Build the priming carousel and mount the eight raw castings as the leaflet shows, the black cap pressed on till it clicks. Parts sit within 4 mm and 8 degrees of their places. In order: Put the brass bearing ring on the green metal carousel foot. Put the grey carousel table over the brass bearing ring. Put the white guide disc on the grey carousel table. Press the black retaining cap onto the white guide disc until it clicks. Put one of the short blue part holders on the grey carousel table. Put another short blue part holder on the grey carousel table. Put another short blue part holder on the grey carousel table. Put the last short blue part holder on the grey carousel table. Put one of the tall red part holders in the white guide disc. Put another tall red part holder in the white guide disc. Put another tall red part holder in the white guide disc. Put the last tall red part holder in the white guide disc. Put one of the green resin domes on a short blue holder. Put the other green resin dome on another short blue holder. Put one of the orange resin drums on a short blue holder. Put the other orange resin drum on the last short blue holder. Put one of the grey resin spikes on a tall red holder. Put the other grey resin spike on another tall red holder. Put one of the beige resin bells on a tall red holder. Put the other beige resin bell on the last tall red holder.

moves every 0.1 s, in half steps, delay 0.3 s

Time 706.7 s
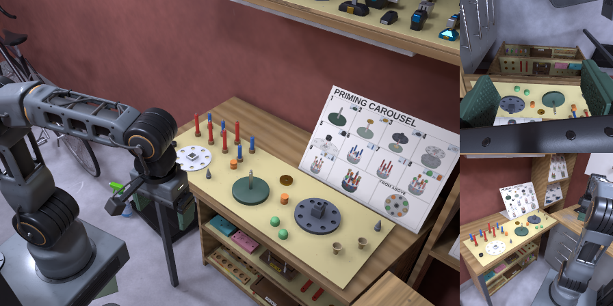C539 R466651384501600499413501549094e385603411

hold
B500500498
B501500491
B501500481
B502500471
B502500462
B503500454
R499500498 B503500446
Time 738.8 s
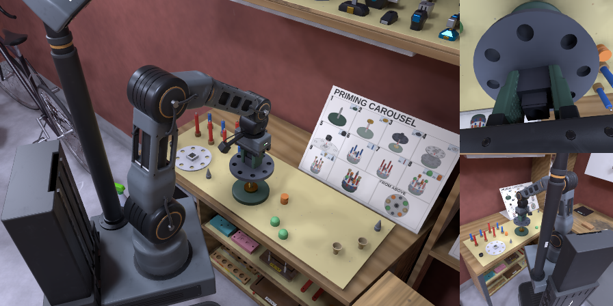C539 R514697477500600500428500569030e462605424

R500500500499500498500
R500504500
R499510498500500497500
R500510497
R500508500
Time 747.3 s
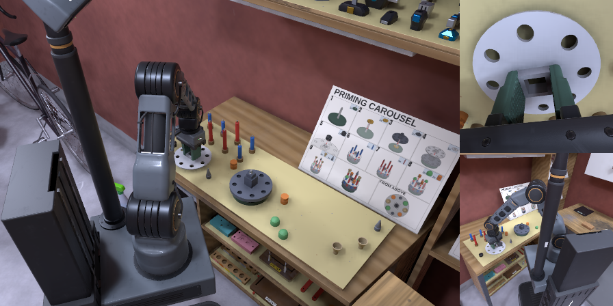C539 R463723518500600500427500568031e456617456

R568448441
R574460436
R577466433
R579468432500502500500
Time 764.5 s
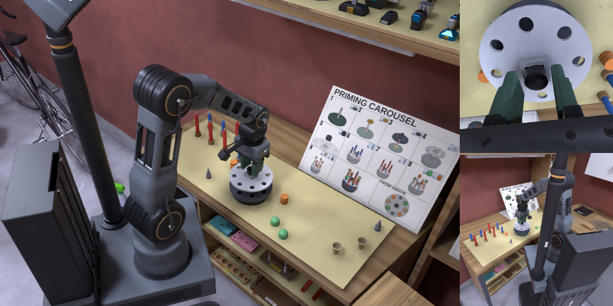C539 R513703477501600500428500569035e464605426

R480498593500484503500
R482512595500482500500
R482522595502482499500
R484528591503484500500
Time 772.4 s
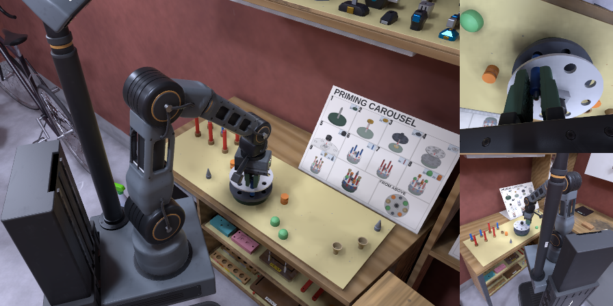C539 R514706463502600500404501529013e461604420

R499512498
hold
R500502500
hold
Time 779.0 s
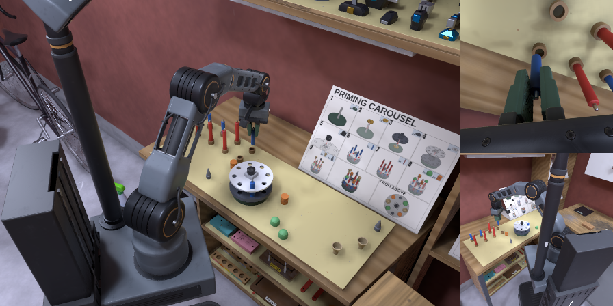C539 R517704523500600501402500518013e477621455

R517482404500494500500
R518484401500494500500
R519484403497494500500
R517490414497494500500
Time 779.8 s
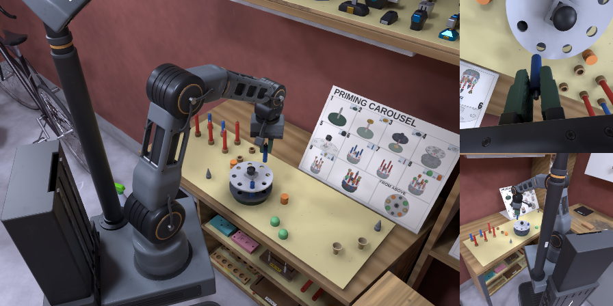C539 R525692485500600501400500509013e470608430

R502506493
R499502498
hold
hold
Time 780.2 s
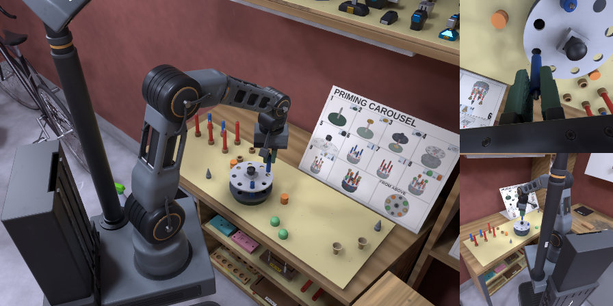C539 R527694477500600501400500508013e469607427

hold
R500502500
R500506500
R500510500499500498500
R498512501
R498510501
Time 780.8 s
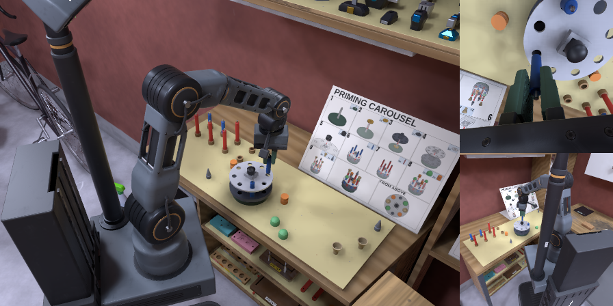C539 R527695476500600500400500508013e469607427

R500510500
R502510499
R500512500
R500512500
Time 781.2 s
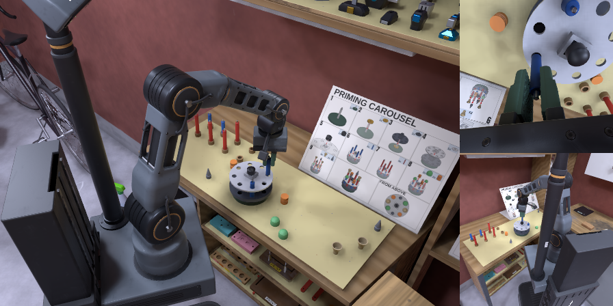C539 R526697477501600500400501508013e469607428

R500512500
R500510500
R500510500
R500510500
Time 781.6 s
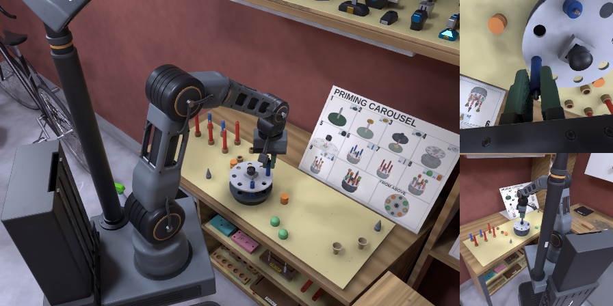C539 R526699477501600500400501508013e470607429

R500510500
R500510500
R500510500
R500512500
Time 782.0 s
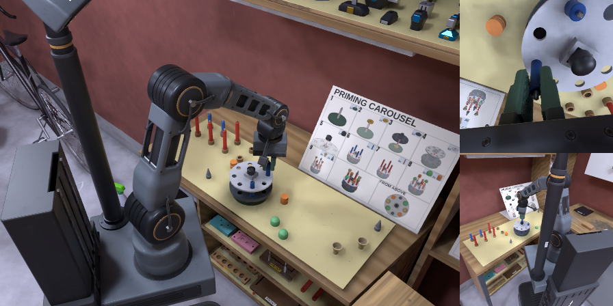C539 R526702477501600500400501508013e471608429

R499512498
R499512498
R502510499
R502510499
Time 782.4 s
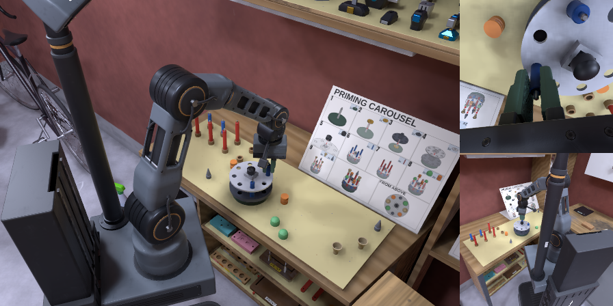C539 R526704477501600500400501508013e472608430

R500510500
R500510500
R500512500
R500510500
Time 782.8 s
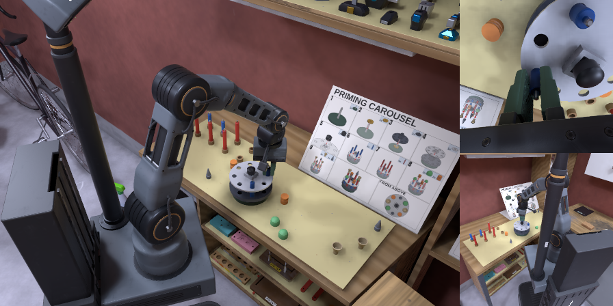C539 R527706476501600500400501508013e473609431

R500504500
hold
hold
R500500500500500500510
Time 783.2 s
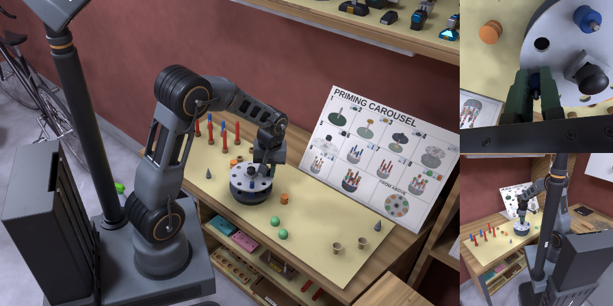C539 R526709476501600500400501508013e474609432

hold
hold
hold
hold
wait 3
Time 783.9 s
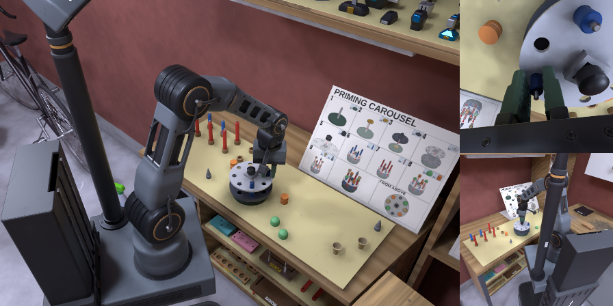C539 R526709477501600500400501508022e474609432

R500484500
R500466500
R496446505
R494434515500500500510
R482438542
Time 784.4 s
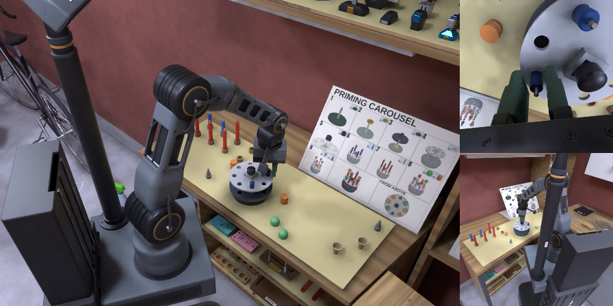C539 R526707477501600500400501508023e473609431

R469452569
R461476588500498500500
R458496593
R456506594
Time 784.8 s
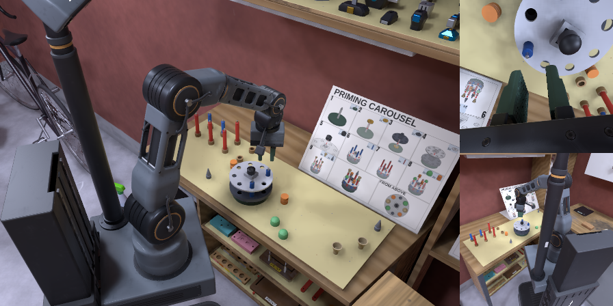C539 R524694482501600500400501508029e469607429

R456510594
R456512594
R456512594501498502500
R457512596
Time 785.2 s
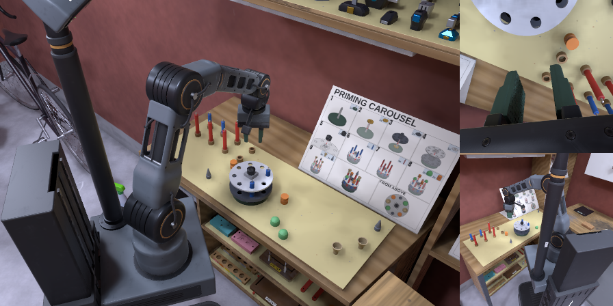C539 R514693502501600500400501507033e469609437

R457512596
R457512596
R456514594
R456516594500498500500
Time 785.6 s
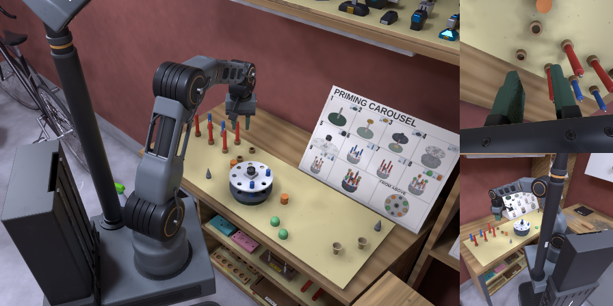C539 R505695522500600500400500506033e470615449

R459520592
R467528575
R477536553
R486536528
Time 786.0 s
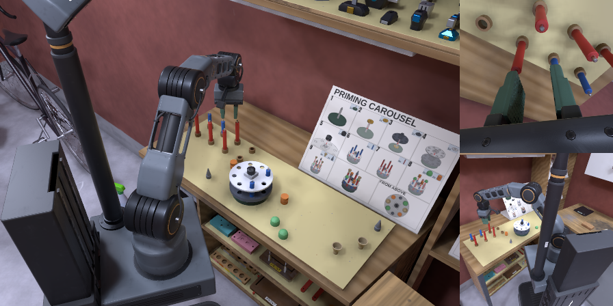C539 R495698542500600499400500506033e469624463

R494530512
R500518503
hold
hold
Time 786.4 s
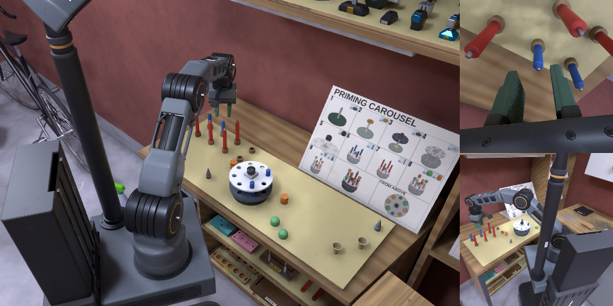C539 R490705552500600499400500506033e468634472

hold
R500508500
R498518501
R498528501
R497530500501500502500
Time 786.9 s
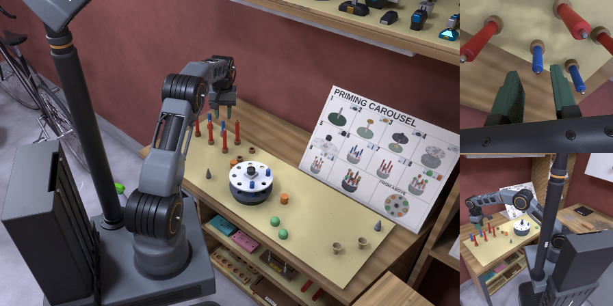C539 R490706552500600500400500506033e468634473

R499530498
R500526500
R500520500
R500512500
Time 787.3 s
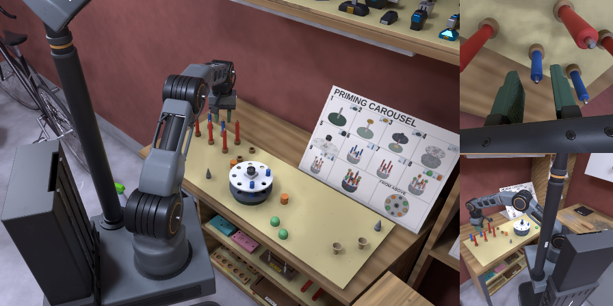C539 R490711552500600500400500505033e468636474

hold
hold
R500500500500500500468
hold
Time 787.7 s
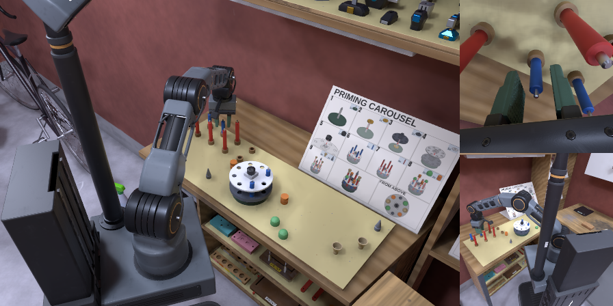C539 R490716552500600500400500506033e469637475

hold
hold
hold
hold
hold
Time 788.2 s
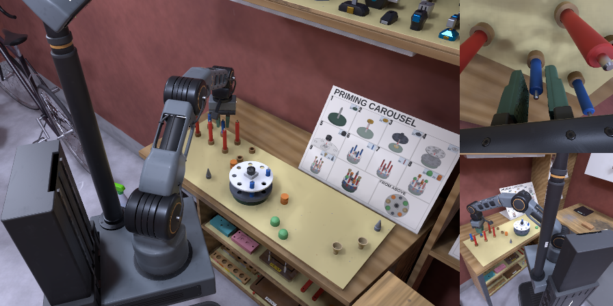C539 R490716552500600500400500506018e469637475

hold
R500486500
R500470500
R500450500
R502434499
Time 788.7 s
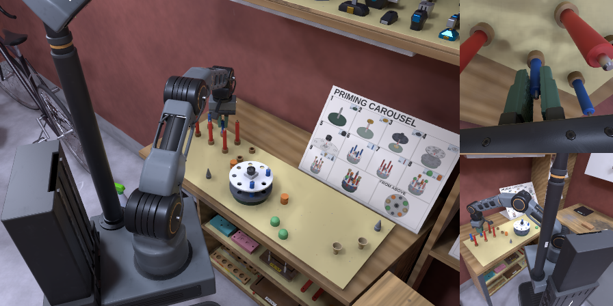C539 R490716552500600500400500506012e469637475

R502414496
R502402486
R504412459
R508434428
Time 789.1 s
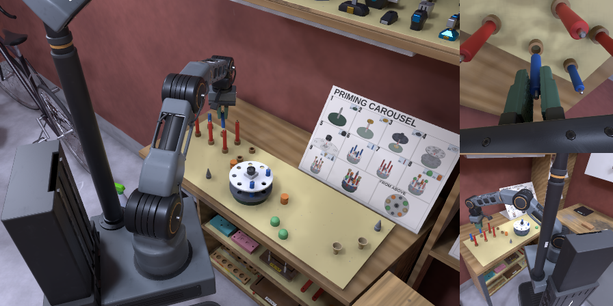C539 R490704552500600500400500506012e468634473

R513462405500498500500
R514484396
R513498392
R515502391
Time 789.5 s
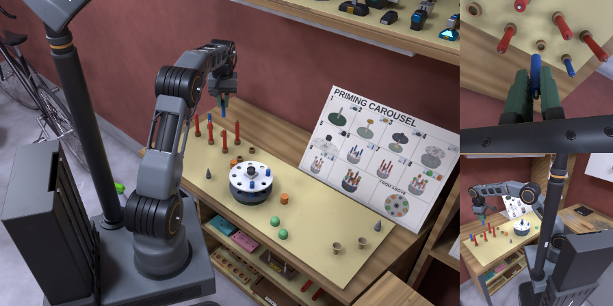C539 R491687541500600501400500505012e467624463

R515502391
R515504391498498501500
R515504391
R513504389
